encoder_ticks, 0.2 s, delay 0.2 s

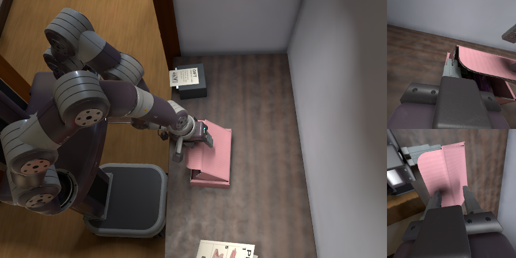R joints -29 25 25 100 -22 14 -38, 455 9 179, 29 6 -95, 96 -5 29, 55. L joints -25 31 84 75 23 -85 6, 459 104 104, 97 -1 -24, 0 -100 4, 2. Torso joints 819. Base. Camera 507 -382 1119, -8 42 -90, 100 5 -6
1715,2333,2336,3183,1797,2211,1620,55,1767,2400,3002,2902,2315,1078,2118,2,819,0,0,2048

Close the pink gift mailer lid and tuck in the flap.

1718,2355,2346,3169,1790,2197,1627,57,1768,2394,2999,2908,2315,1086,2119,0,819,0,0,2048
